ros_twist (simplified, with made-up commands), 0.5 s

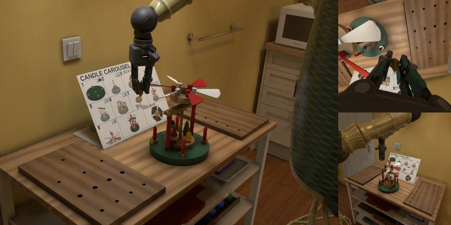R 721 -205 282, 1 1 -100, 70 71 2, 22. Base. Camera 143 893 752, 36 -84 -41, -91 -41 6

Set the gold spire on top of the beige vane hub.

twist: {linear: {x: -0.145, y: -0.156, z: 0.092}, angular: {x: 0.00, y: 0.00, z: 0.00}}
gripper: {position: 0.000}
cmd_vel: {linear: {x: 0.000, y: 0.000}, angular: {z: 0.000}}
